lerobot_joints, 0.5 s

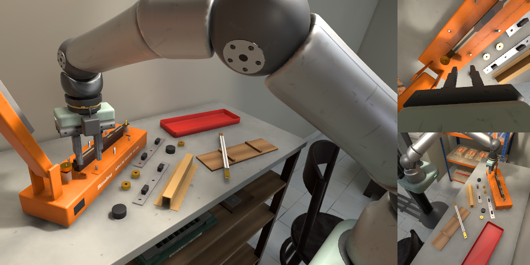R joints -52 55 -46 72 39 68 12, 605 290 123, 0 0 -100, -12 -99 0, 30. Torso joints 547. Base. Camera 107 484 465, 59 -67 -45, -70 -71 13
{"j1.pos": -51.7, "j2.pos": 55.0, "j3.pos": -45.6, "j4.pos": 72.4, "j5.pos": 38.9, "j6.pos": 68.3, "j7.pos": 11.5, "grip.pos": 28, "t1.pos": 546.6, "forward.pos": 0.0, "left.pos": 0.0, "turn_left.pos": 0.0}

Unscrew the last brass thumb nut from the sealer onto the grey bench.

{"j1.pos": -49.3, "j2.pos": 61.1, "j3.pos": -46.9, "j4.pos": 56.9, "j5.pos": 41.3, "j6.pos": 76.2, "j7.pos": 31.9, "grip.pos": 28, "t1.pos": 546.1, "forward.pos": -0.2, "left.pos": 0.0, "turn_left.pos": 0.0}
